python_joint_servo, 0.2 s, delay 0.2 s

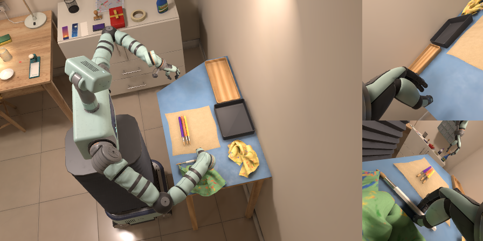R joints 47 52 -51 89 116 -72 -38, 464 -170 12, 0 0 -100, 1 100 0, 16, tips 13 25 105, 18 54 105, 3 53 105. L joints 30 87 -34 132 70 -74 82, 420 310 134, 0 0 -100, -100 1 0, 19, tips 12 -23 104, 17 -55 106, 3 -55 105. Torso joints 283. Base. Camera 356 -901 1616, 3 53 -85, 98 -20 -9
right.servo_j([0.813, 0.900, -0.890, 1.558, 2.018, -1.251, -0.670])
right.gripper.move(0.016)
right.move_thumb(0.013, 0.025, 0.105)
right.move_index(0.018, 0.054, 0.105)
right.move_middle(0.003, 0.053, 0.105)
left.servo_j([0.520, 1.511, -0.588, 2.301, 1.226, -1.288, 1.436])
left.gripper.move(0.019)
left.move_thumb(0.012, -0.023, 0.104)
left.move_index(0.017, -0.055, 0.106)
left.move_middle(0.003, -0.055, 0.105)
torso.move(0.283)
base.move(0.000, 0.000, 0.000)

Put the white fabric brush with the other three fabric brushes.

right.servo_j([0.812, 0.898, -0.891, 1.555, 2.018, -1.251, -0.672])
right.gripper.move(0.000)
right.move_thumb(0.013, 0.030, 0.105)
right.move_index(0.018, 0.046, 0.105)
right.move_middle(0.003, 0.046, 0.105)
left.servo_j([0.521, 1.510, -0.588, 2.300, 1.227, -1.288, 1.435])
left.gripper.move(0.020)
left.move_thumb(0.013, -0.023, 0.104)
